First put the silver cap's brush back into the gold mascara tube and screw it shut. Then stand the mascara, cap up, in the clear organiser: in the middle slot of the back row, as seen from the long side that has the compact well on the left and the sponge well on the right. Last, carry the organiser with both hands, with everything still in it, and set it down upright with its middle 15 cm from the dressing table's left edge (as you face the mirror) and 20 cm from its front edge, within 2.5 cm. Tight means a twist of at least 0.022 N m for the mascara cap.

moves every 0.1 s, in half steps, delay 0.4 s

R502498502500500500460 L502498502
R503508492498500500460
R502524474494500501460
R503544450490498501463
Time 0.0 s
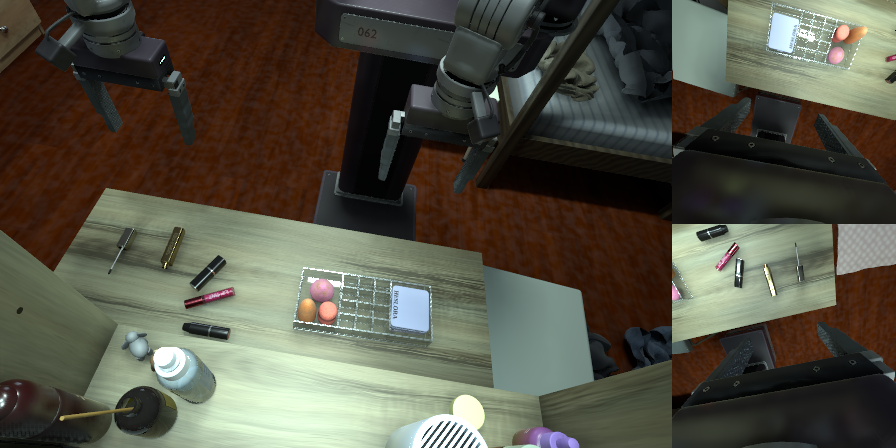C557 R433611363500600500401500513110e468504400 L541610346500600500401500513110e569500385

R505564430484498502500
R506576420482498502500
R504578418480498504500
R503582424480498504500
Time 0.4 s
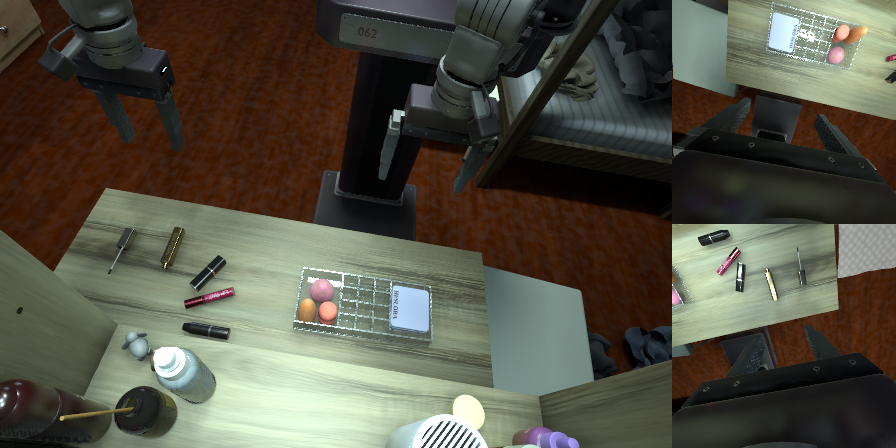C557 R433616357500600497401500513056e467508396 L541609346500600500401500513110e569500385

R504588438480500504500
R504582454482498502500
R501564468486498503500
R500538482490500503500
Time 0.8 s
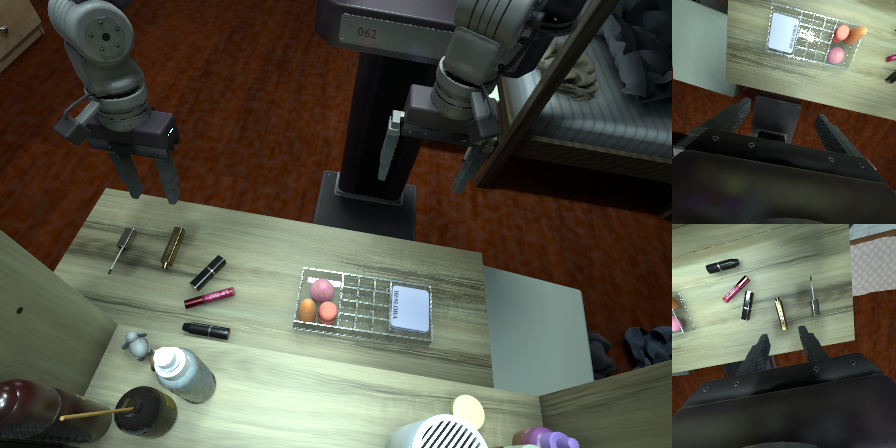C557 R434636339498598483401500511050e464522387 L541610346500600500401500513110e569500385

R501514494
R502500500
hold
hold
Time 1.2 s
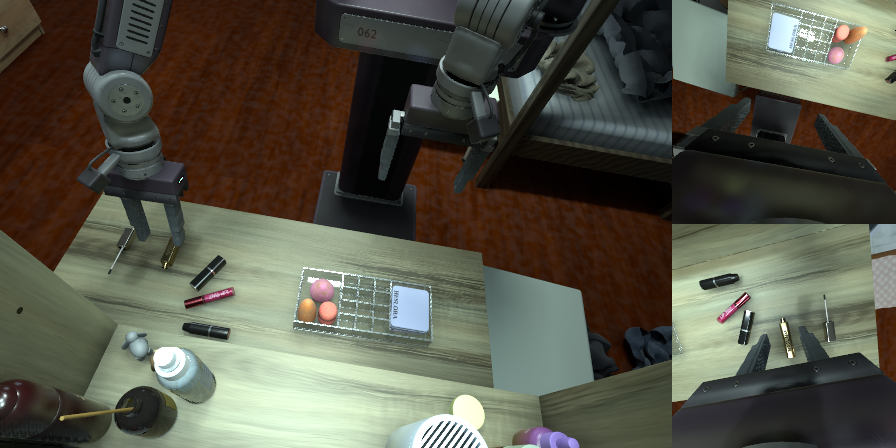C557 R434648333497597475401500511050e462534383 L541610346500600500401500513110e569500386

hold
hold
R504496502
hold
hold
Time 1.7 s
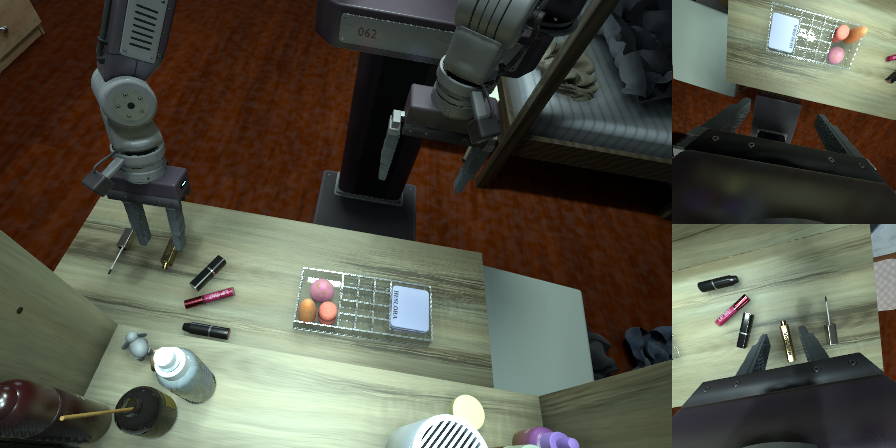C557 R434648333497597474401500511050e462534383 L541610346500600500401500513110e569500385

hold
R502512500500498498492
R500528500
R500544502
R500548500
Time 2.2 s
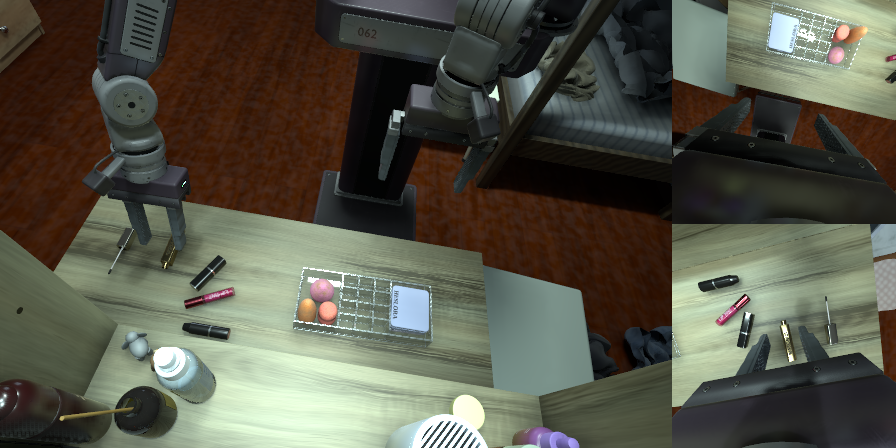C557 R434648333497597474401500511050e462534383 L541610346500600500401500513110e569500385

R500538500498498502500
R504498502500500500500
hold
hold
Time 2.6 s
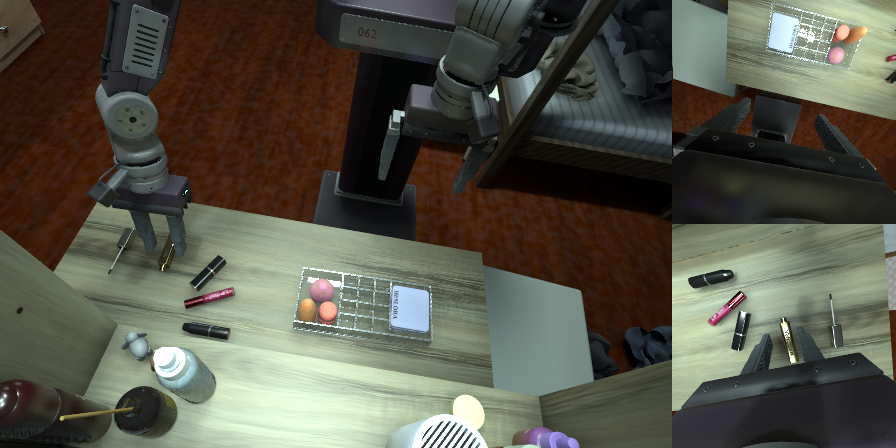C557 R434655333498597475401500510042e461541383 L541610346500600500401500513110e569500385

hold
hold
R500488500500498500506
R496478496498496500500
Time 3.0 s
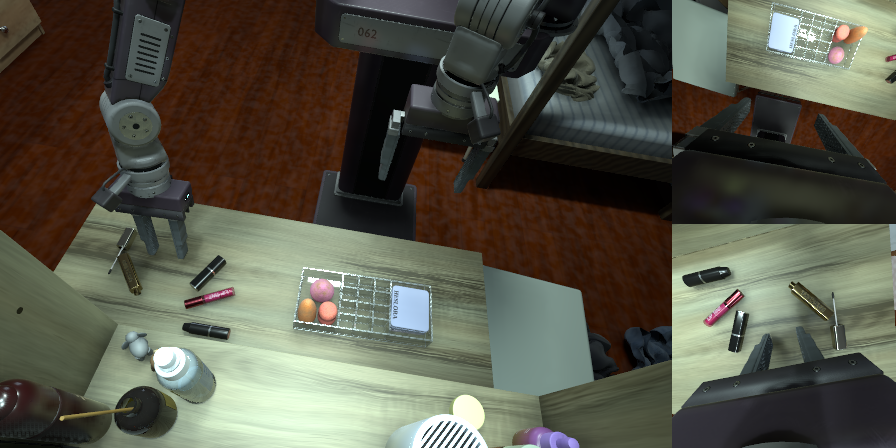C557 R434656333498597475401501510042e461541382 L541610346500600500401500513110e569500385

R487474487494490501500
R480474478490482503500
R473478467485472505500
R466484461484468504500
R464490458483468506500
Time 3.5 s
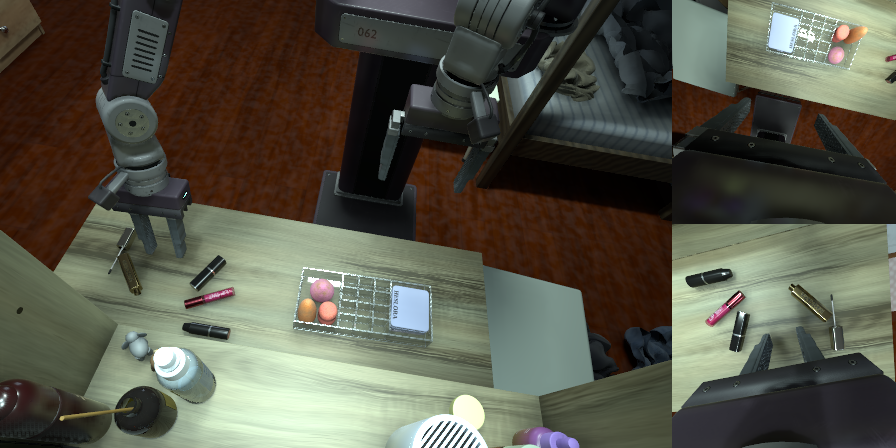C557 R433653331499596473400501506048e460540383 L541610346500600500401500513110e569500385

R466492461483470506500
R475492469485478505500
R486492483490486503500
R495494493
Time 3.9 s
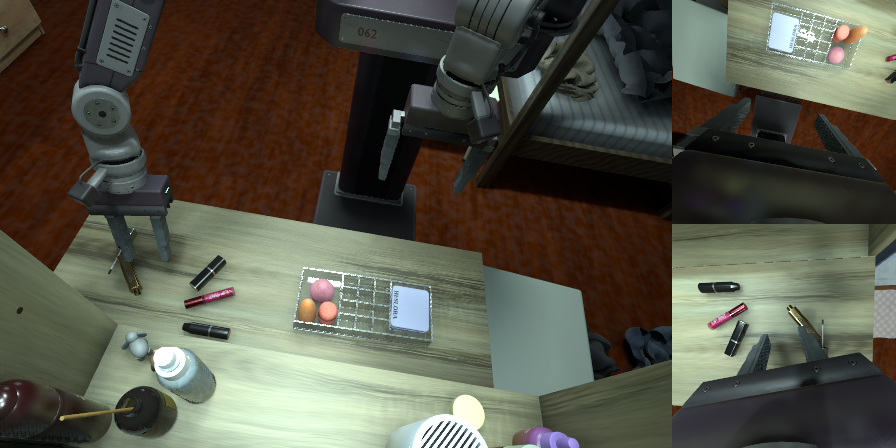C557 R427650324502594465401498488048e457546385 L541610346500600500401500513110e569500385

R498496498498498502500
hold
hold
R504510502500500500497
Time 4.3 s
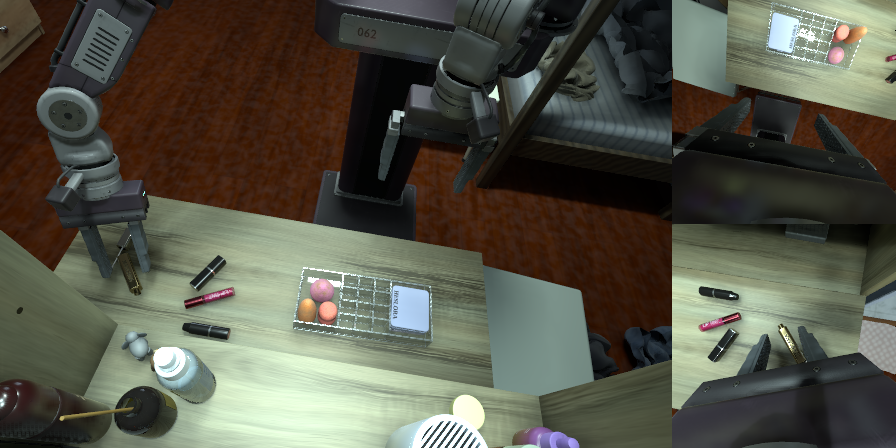C557 R422649319505590458404494474048e455552386 L541610346500600500401500513110e569500385

R504524502
R502534502
R502538502
R502532500
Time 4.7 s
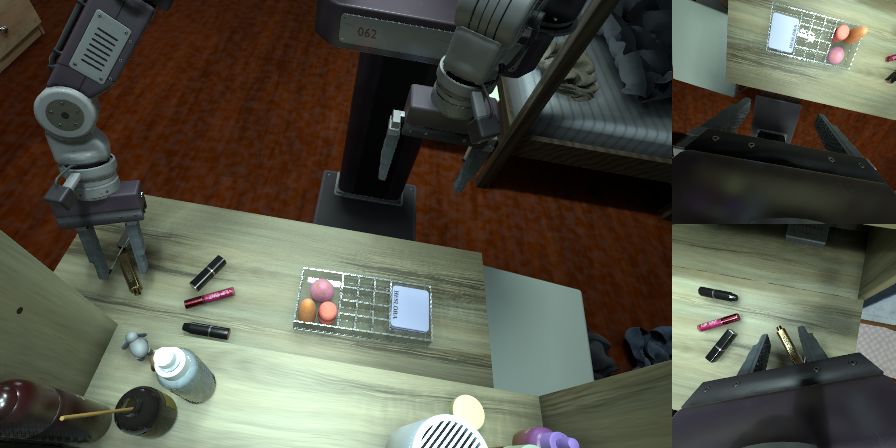C557 R421649319505590457404493473048e455553386 L541610346500600500401500513110e569500385

R502520500
R502508502
hold
hold
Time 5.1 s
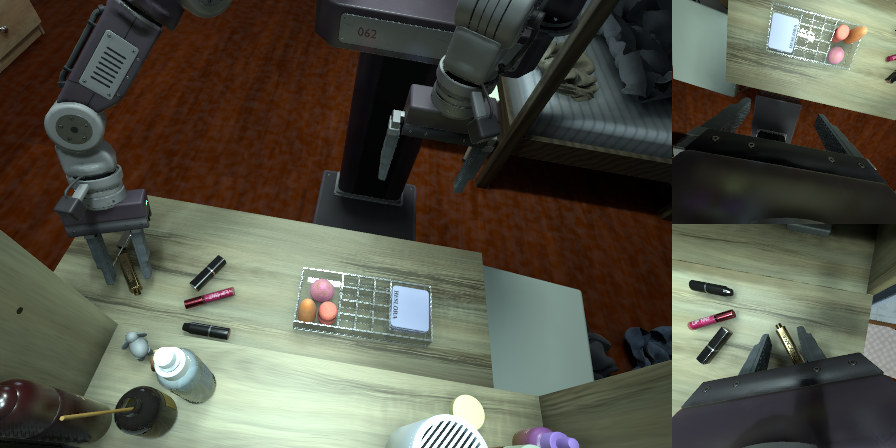C557 R422657319506590458404493473045e456562387 L541610346500600500401500513110e569500385

hold
R504496500500500500460
R504496502500500500460
R502498502500500502465
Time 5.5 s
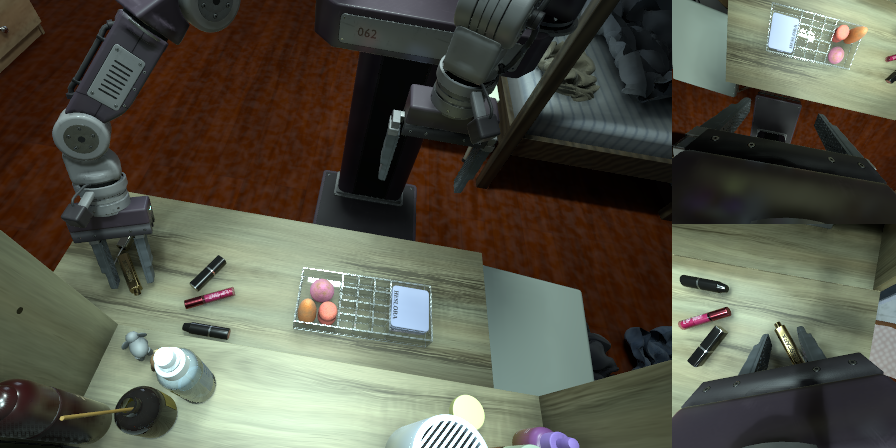C557 R422659319505590458404493473045e456564387 L541610346500600500401500513110e569500385

hold
hold
hold
R502484502 L496500502501500506460
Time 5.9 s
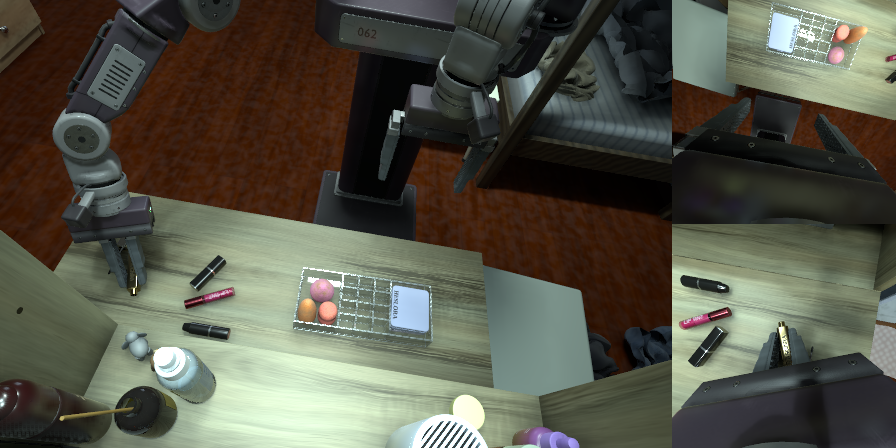C557 R422659319505590458404493473019e456564387 L541610346500600500401500513110e569500385

R504472502500502500500 L490502501501500512460
R510458505502508498500 L484504502502500518460
R517452510504516496500 L478506504504500524466
R529458517506524497500 L474506504503500528500
R538468522509532495500 L472506501503500530500
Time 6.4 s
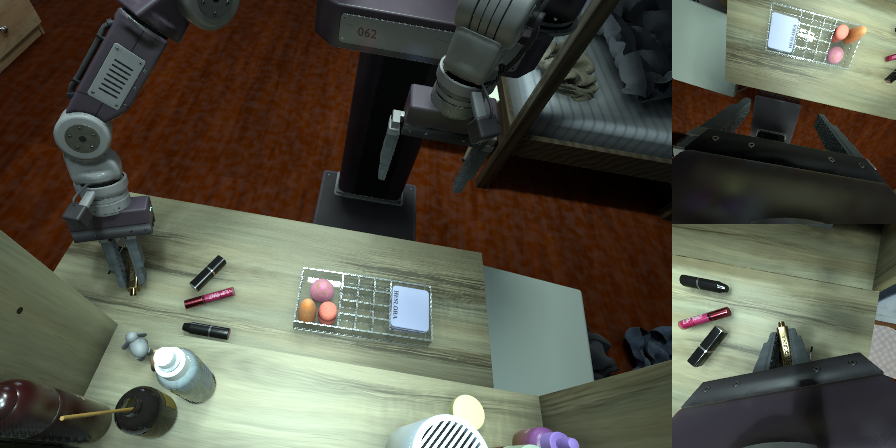C557 R421657319504590457404492474019e456560387 L540610346496600501401496513078e570500385

R542472524511536495500 L472506501505500531500
R542474526511538495500 L470506501505500533500
R544476524509538495500 L470506501503500532500
R544476524509538495500 L470506503503500532500
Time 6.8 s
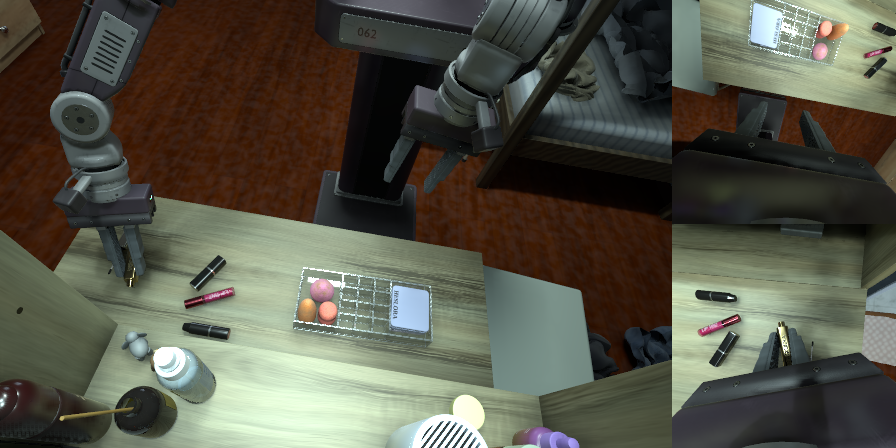C557 R425649321501591460401495487019e458544384 L535611346480598503403480513044e573500383

R544476524508538497500 L470506503505500535500
R544476524508540497500 L470504501505500535500
R544476524506540499500 L470504501505500535500
R542476524504540498500 L470502503503500532500
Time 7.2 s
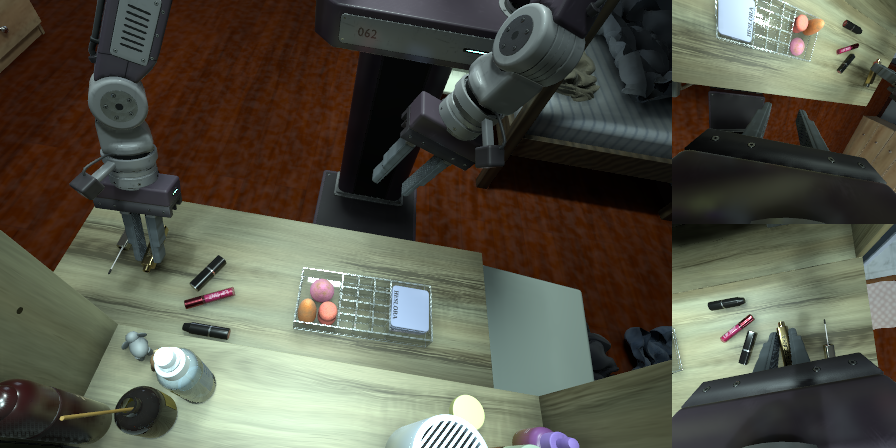C557 R435644326493594467402499518019e465531383 L527613346457590506411456512044e575503379

R542476524504540498500 L470502503503500532500
R542476524504540498500 L470502503505500535500
R542476524504540500500 L470502501505498535500
R542476524504540502500 L472502501505498535500
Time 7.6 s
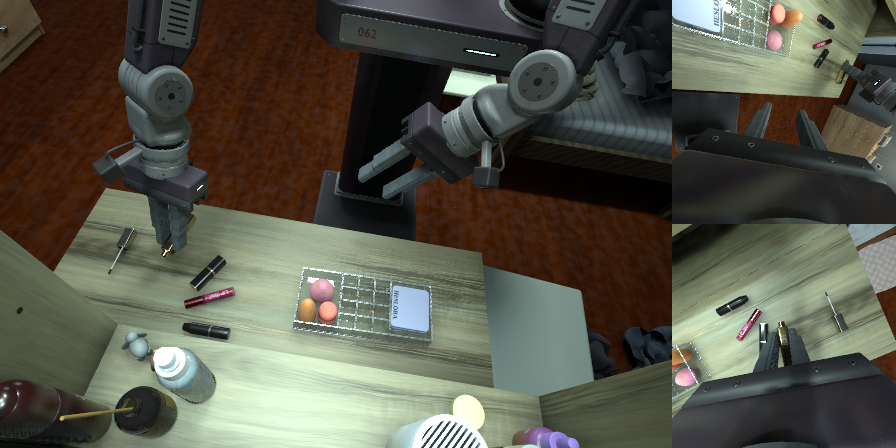C557 R443640330486595473409499542019e473522382 L521614346439579509422438510044e577509373

R542476524502542502500 L472502501503500532500
R542476524502542502500 L472502501503500532500
R542476526502540504500 L474502504505500533500
R542476526500540504500 L476504504505500535500
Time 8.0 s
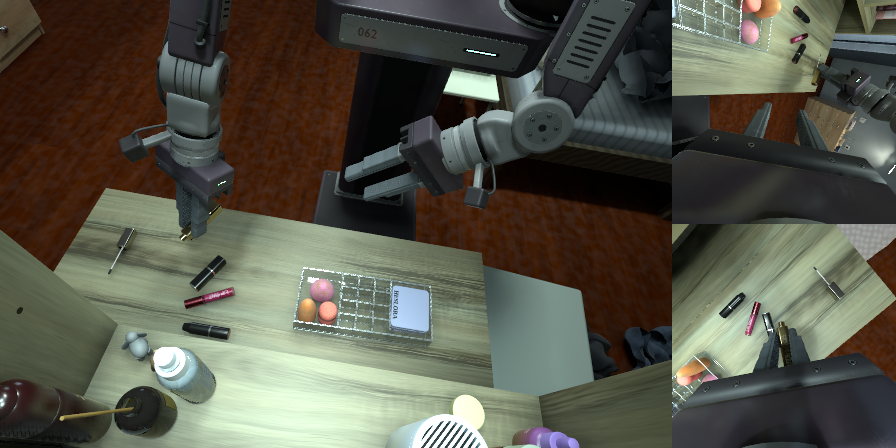C557 R451635335480596480425498566019e481516381 L515615346422562511438422508044e577518366

R544476526500540504500 L476504502505500535500
R544476526500540504500 L476504502505498533500
R544476522497540506500 L476504502503498532500
R544478520497540508500 L478506502503500530500
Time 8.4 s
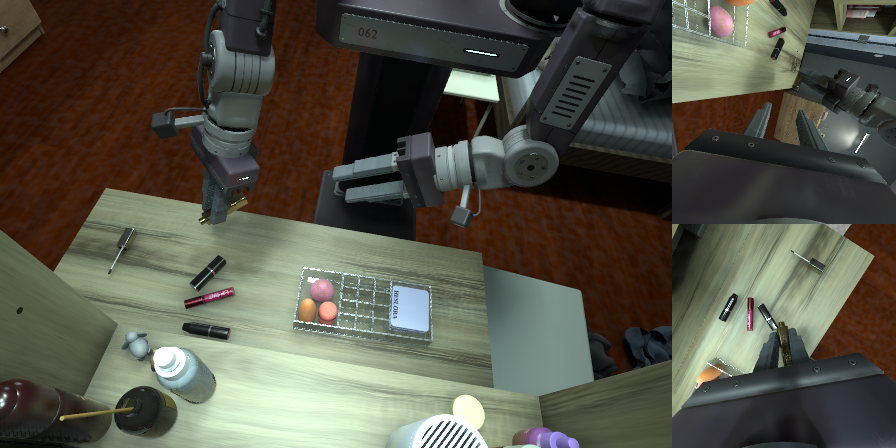C557 R460630340473595488447495585019e490511382 L509616346410542513458409505044e577530360

R546478518497540508500 L480506502503500528500
R547478516497540508500 L482504502504498526500
R545480514495538508500 L486502503504498522500
R543482514495534508500 L490500503502500516500
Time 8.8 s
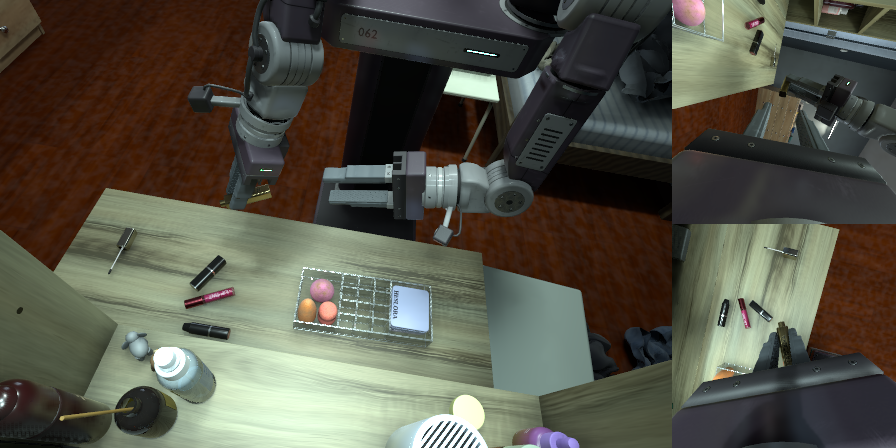C557 R470624345465594496478496597019e498507383 L503618346402517514483402503044e576546357

R533486511497526506500 L496500502501500508500
R523490508498518504500
R512496505500510502500
hold
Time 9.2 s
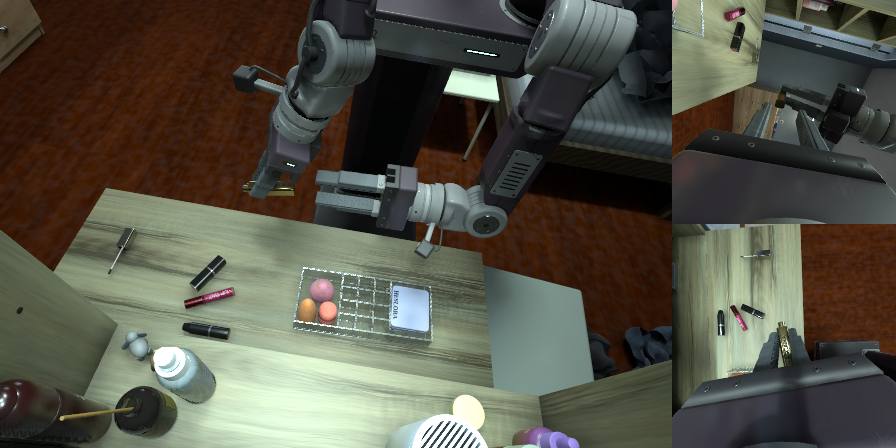C557 R478621347460592503502498600019e506506383 L500619346401502514498400500044e574558358

R500498502500500500500
hold
hold
hold
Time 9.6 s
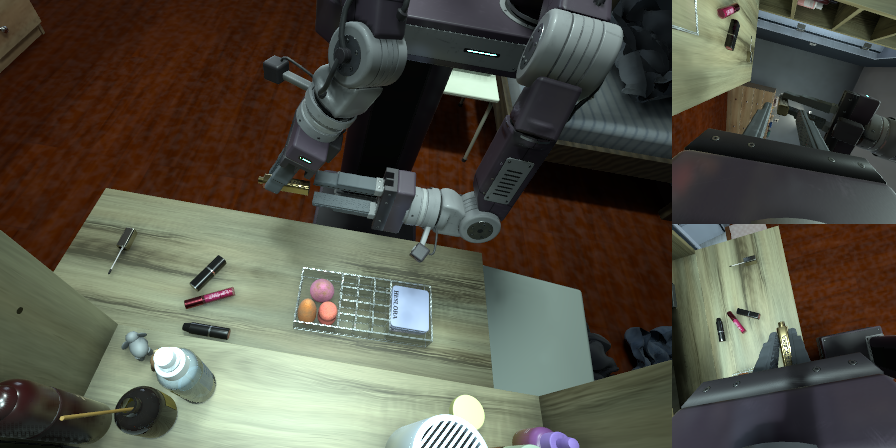C557 R482619348458591507514499599019e509507383 L499619346401500514500400500044e574559358

hold
R500500502 L502498504
hold
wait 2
R508498501 L500498502500500500492
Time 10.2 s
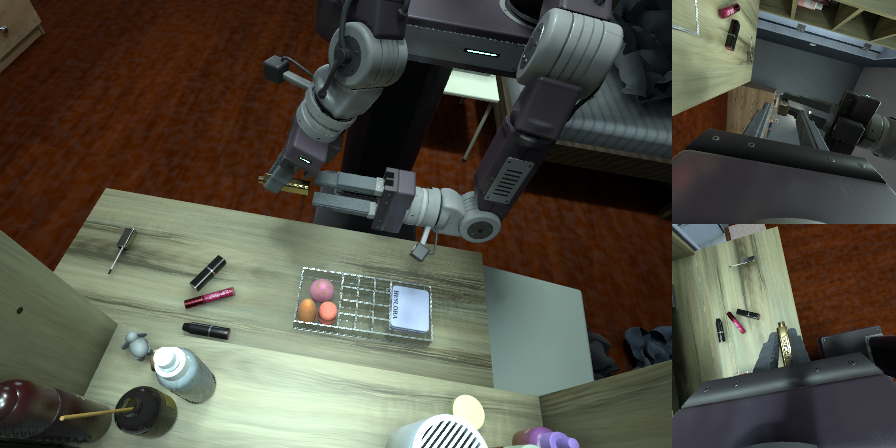C557 R482619348458591506514499599019e509507383 L499619346401500514500400500044e574559358

R518498500
R532496499
R540496498498500500500 L502498502
R536496499
R526498500
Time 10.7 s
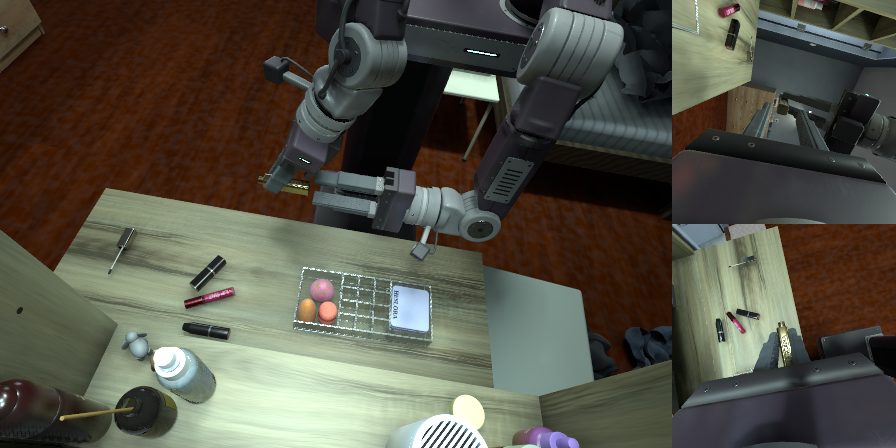C557 R484619348458591506514499599019e510507383 L499619346401500513500400500038e574559358

hold
L500498502
R500498502
L500498502500500500464
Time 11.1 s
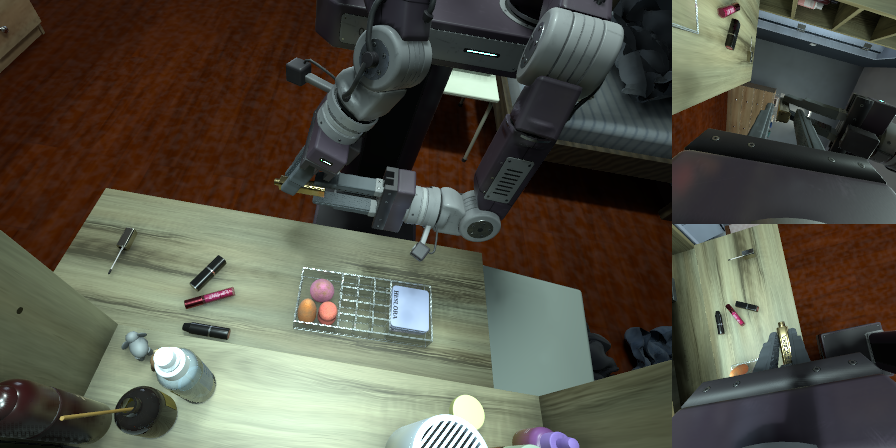C557 R490619348458591505514500599019e514507383 L500619346401500513500400500036e574559358

hold
hold
hold
hold
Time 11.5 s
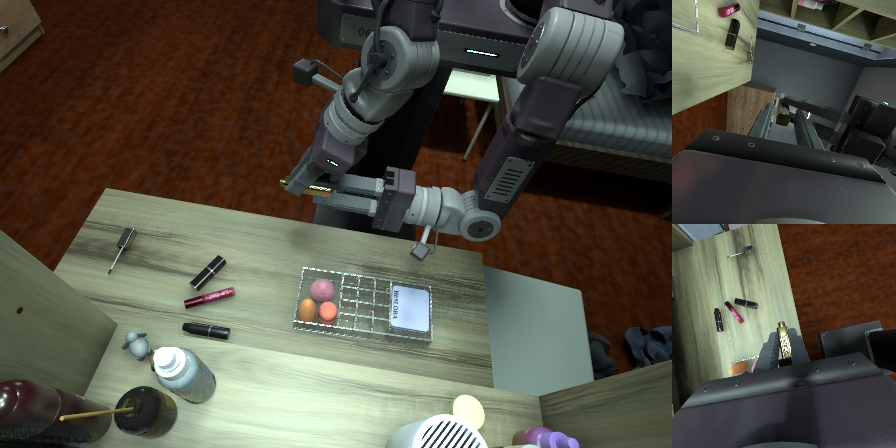C557 R491619348458591506514500599019e514507383 L499619346401500513500400500032e574559358

hold
R500500502500500500527
hold
hold
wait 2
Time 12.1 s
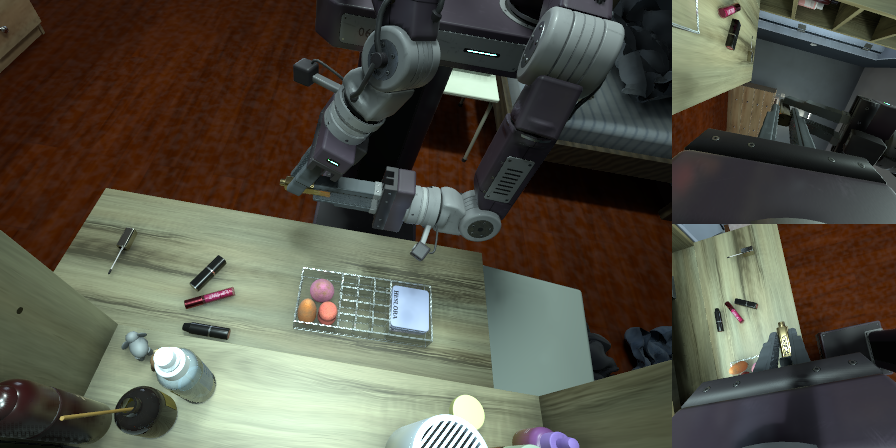C557 R491619348458591506514500599019e514507383 L499619346401500513500400500019e574559358

hold
R496496502
R488492503
R473490505 L506496501500500502500
R459488508500502498500 L514494499499500506500
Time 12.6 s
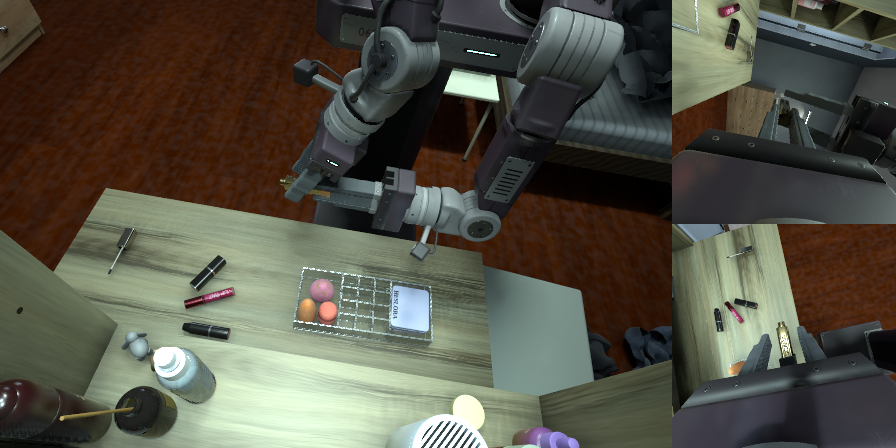C557 R491619348458591506514500599046e514507383 L499618346401500513500400500019e574559358

R453488508499508494500 L526488498501500510500
R449490505497514492500 L536484497502500516500
R453498506497520488500 L539484496502500518500
R460506502498526482500 L532486497501500514500
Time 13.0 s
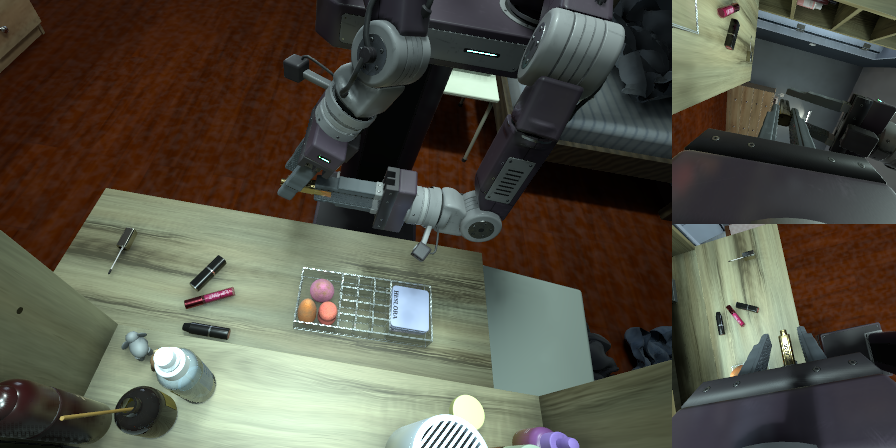C557 R486617348459591506514500599046e510506384 L501618346401498513502400500019e575559358

R466510501496530480500 L520490498524504504500
R466512501494530477500 L508496501563510496500
R466514499492530477500 L502498502593512489500
R466514497490532477500 L500498502604514486500
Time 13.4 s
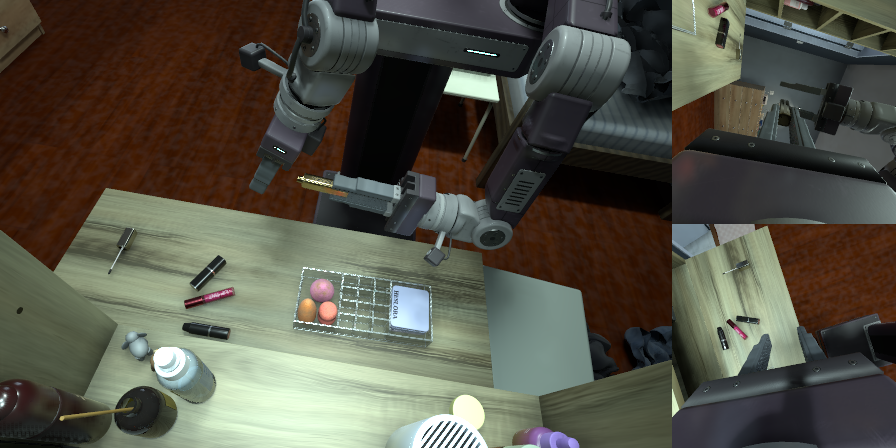C557 R475617349471595510531499595046e501505385 L509615345402487513512401497019e580564357

R468514497488532479500 L500498502604514486500
R466514497488530479500 L502500502602514488500
R464512495486530479500 L502498502604514486500
R464512497486530479500 L502498502604514486500
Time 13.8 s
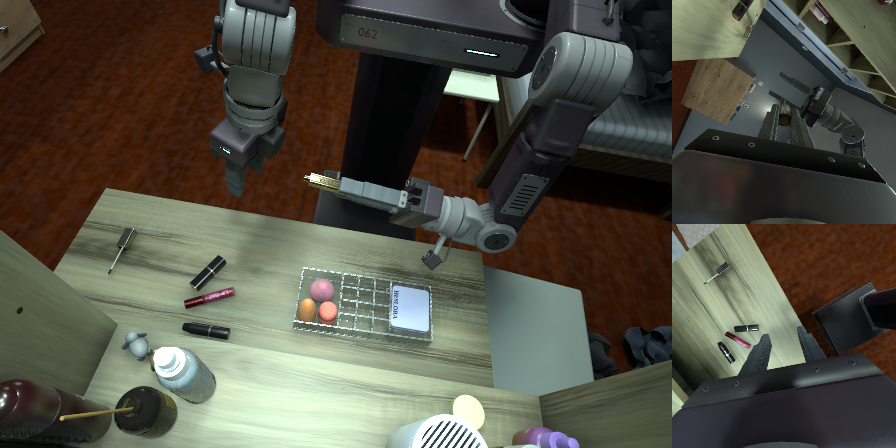C557 R469620348488599510549498587046e490507385 L509615344402486513504418443019e581564357

R462512494484530480500 L500498502604514486500
R462514494482530480500 L502498502604514486500
R461514492482530482500 L502498502604514486500
R457512492479530484500 L502498500604514486500
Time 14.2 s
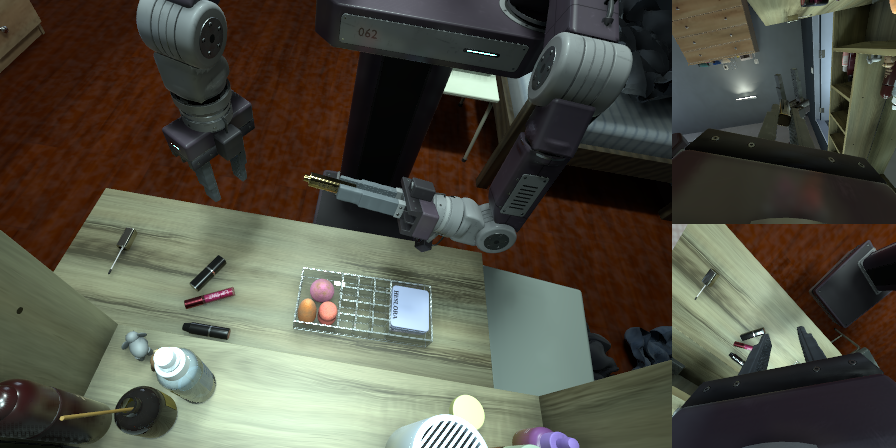C557 R461623347505600501567496574046e479510387 L509615345402486513489480403019e581564357

R455512492479530484500 L502498500604514486500
R454514494479530486500 L502498502604514486500
R453514491477530488500 L502498502604514486500
R451514491477532490500 L502498502604514486500
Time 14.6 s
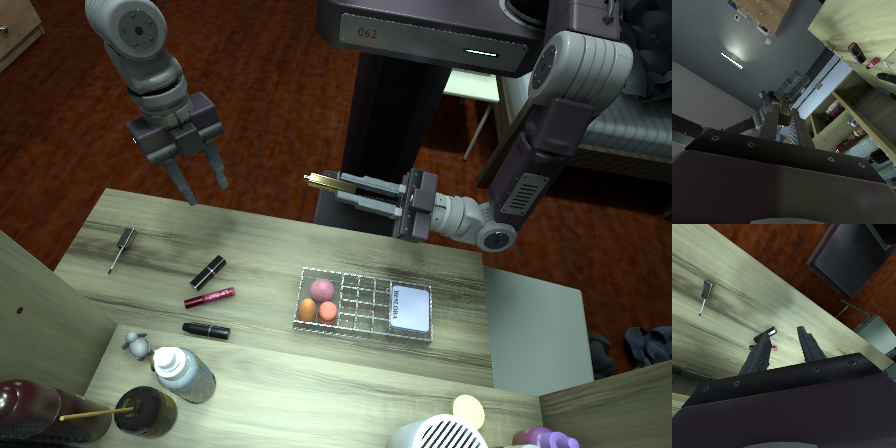C557 R452627345517598486581494559046e468514390 L509615345402486513481554418019e581564357

R447514491477532492500 L502498502606516486500
R445516491476532494500 L502498502606516486500
R445522491476532496500 L502498500604514486500
R443528491478532498500 L502498500604514486500
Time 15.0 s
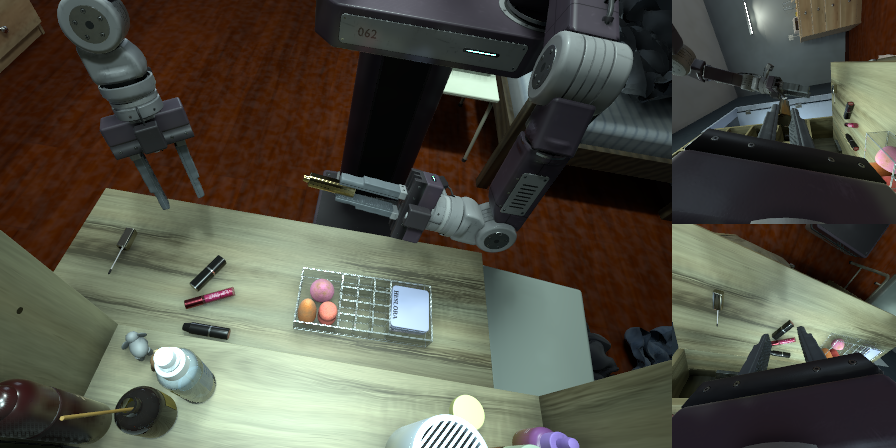C557 R442630343521592467591493540046e458519395 L509615345402487513484597480019e581564357

R438534492478534500500 L502498502604514486500
R436540492480536502500 L502498502604514486500
R438542494481534506500 L502498502581512490500
R444540497485530509500 L502498502541506496500
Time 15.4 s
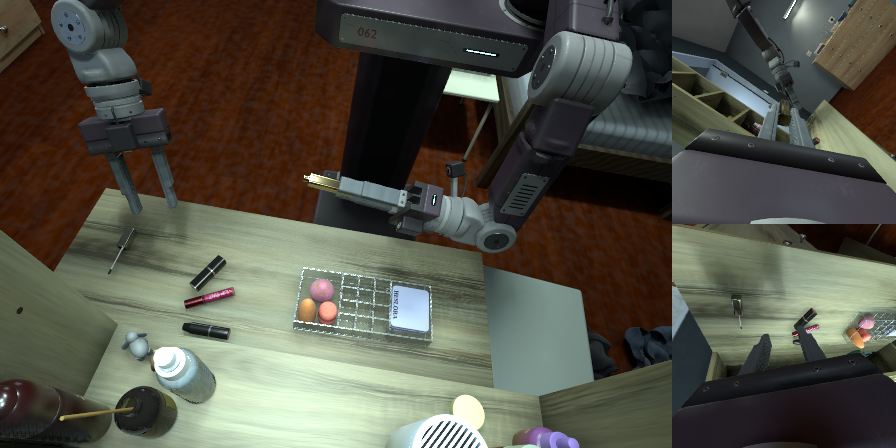C557 R428636341514583446599494516046e451527399 L509615344402486514498578562019e581565357

R454532498489524507500
R468522497493518505500 L504498500
R484512498495510506500 L504498500500500500500
R496502498498504504500
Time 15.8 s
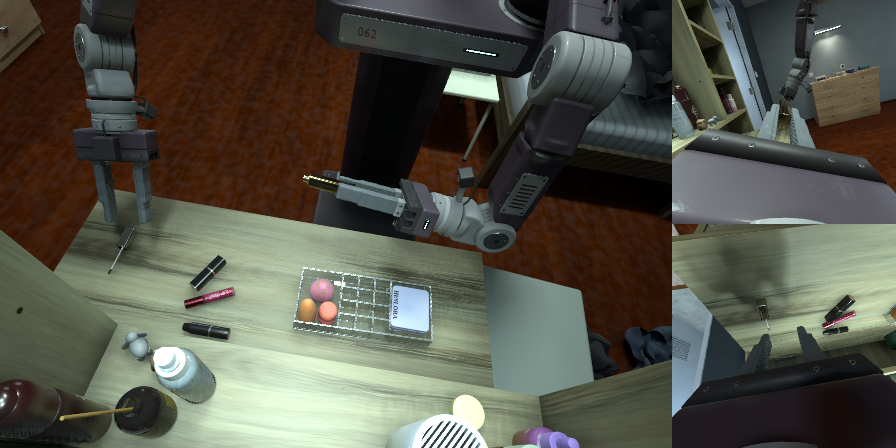C557 R417644340499577436600498496046e445537401 L509615345402486513506543590019e581565357

R502498500 L502498502
hold
hold
hold
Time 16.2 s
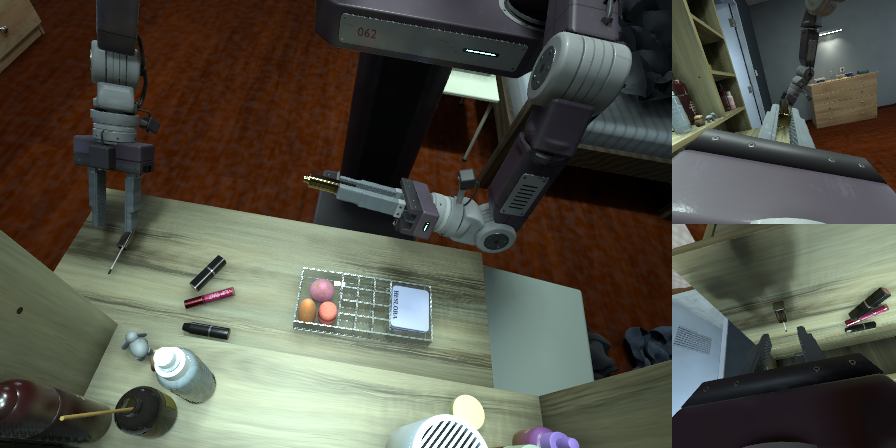C557 R412648339491574434599500487046e444541401 L509615344402486513506542591019e581565357

hold
R504496500
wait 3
R504510500500500500496
R504526500
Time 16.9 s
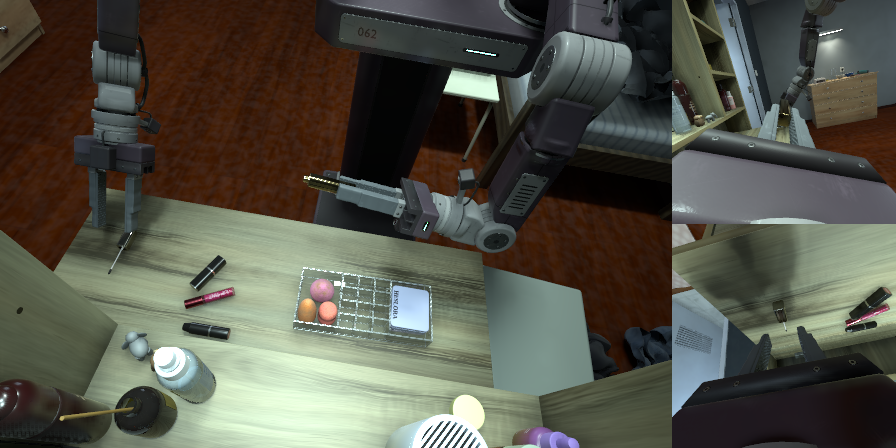C557 R412648339491574434599500487046e445541401 L509615345402486513506542591019e581565357

R504540500
R502546500500502500500
R502536502
R502522502
hold
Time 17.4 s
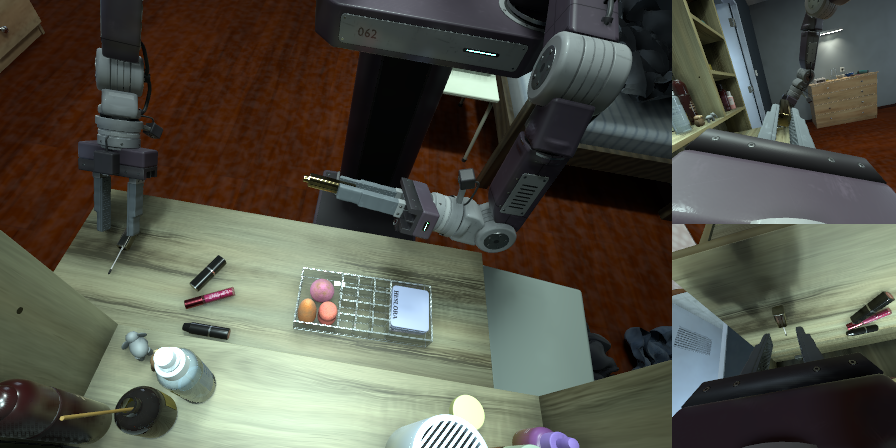C557 R412653339492574434599500487042e444546400 L509615345402486513506542591019e581565357

hold
hold
hold
R502498502500500500460
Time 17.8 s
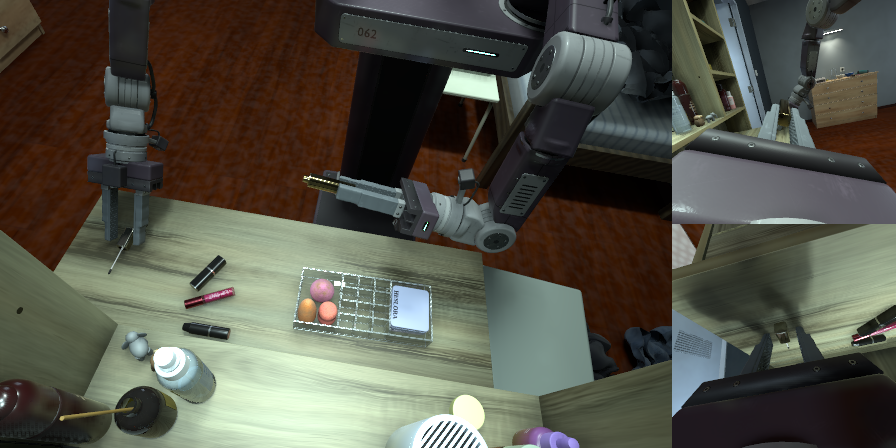C557 R412659339491574434599500487042e444552400 L509615345402486513506542591019e581565357

R502498502500500500460
R502498502500500500460
hold
hold
hold
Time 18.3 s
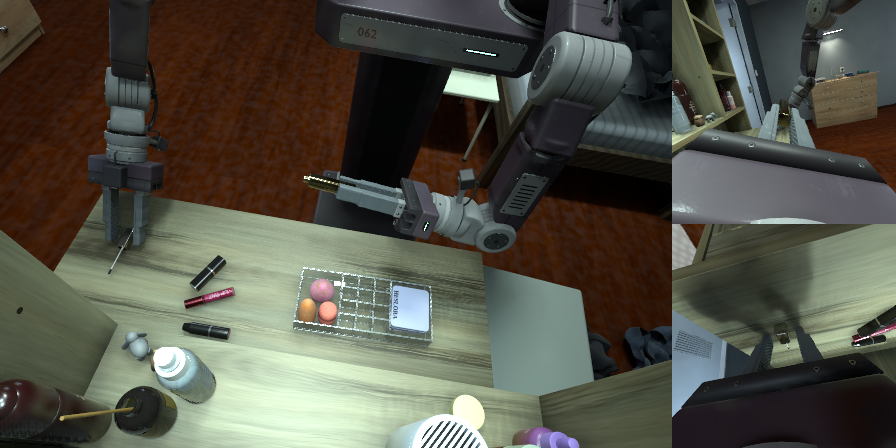C557 R412659339491575434599500486019e444552400 L509615345402486513506542591019e581565357

R504482500
R504464500498498502500
R512452503498490504500
R519448508497482508500
R529450509497474512500
R537456510497466514500
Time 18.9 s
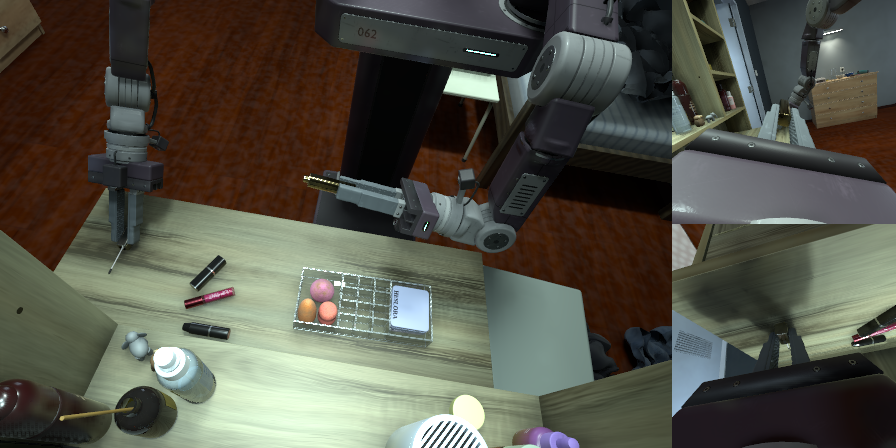C557 R412657339491574434599500487019e444549400 L509615344402486513506542591019e581565357

R539462512497462514500
R539462512495462516500
R539462512493464515500
R539462512493464515500
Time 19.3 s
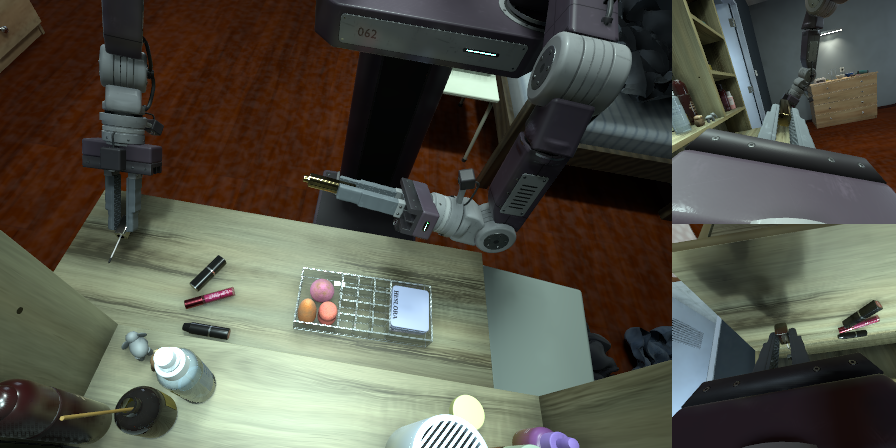C557 R417647340495573431600507501019e444539402 L509615345402486513506542591019e581565357

R541462512492462517500
R541462512490464517500
R539462512490464517500
R539462512489464515500
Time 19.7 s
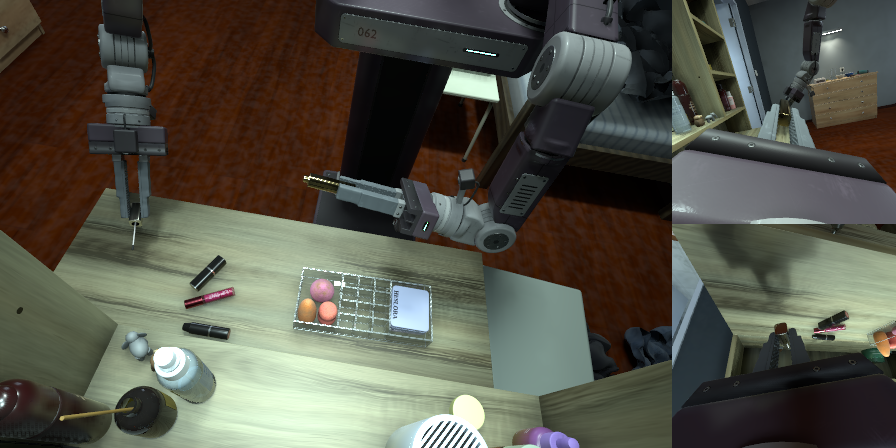C557 R424639342505570429595519526019e444533404 L509615345402486513506542591019e581565357

R539462512488464517500
R539462514488466517500
R539462514486466517500
R539462512484466517500
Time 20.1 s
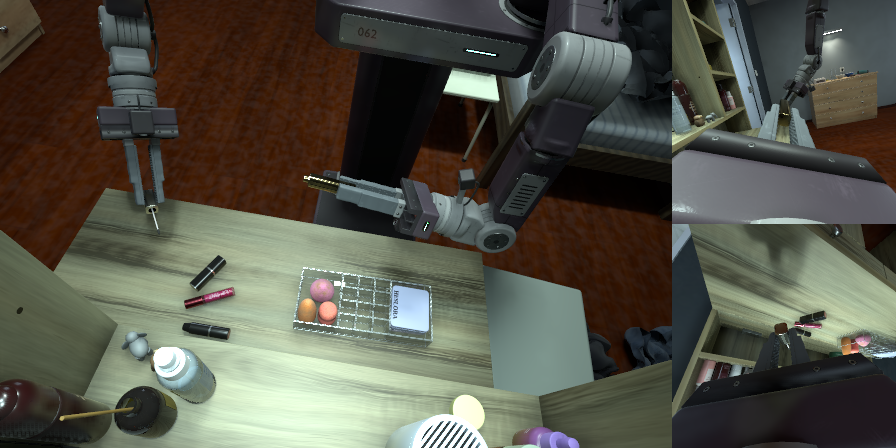C557 R433630345517566427580535550019e445527407 L509615345402486513506542591019e581565357

R539462512484468517500
R541462512484468517500
R543468508482468516500
R548474507482468516500
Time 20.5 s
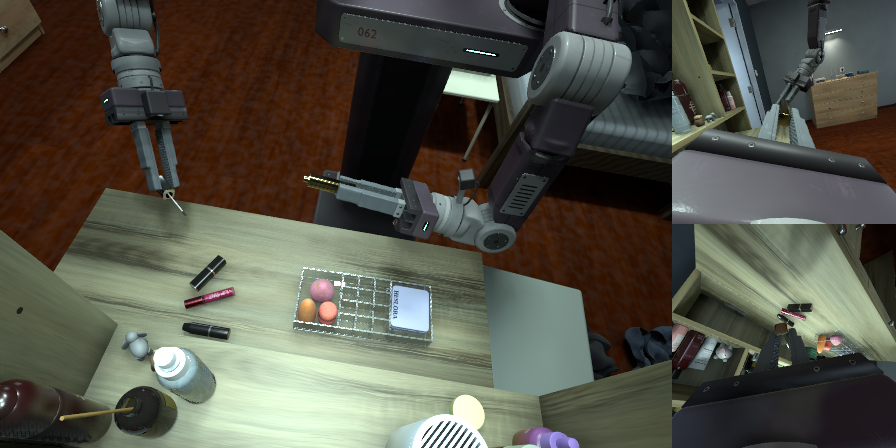C557 R440624347525563426563547562019e446522409 L509615345402486513506542591019e581565357

R550478505480468518500
R552478505480470518500
R552480503480470516500
R552480503480470516500
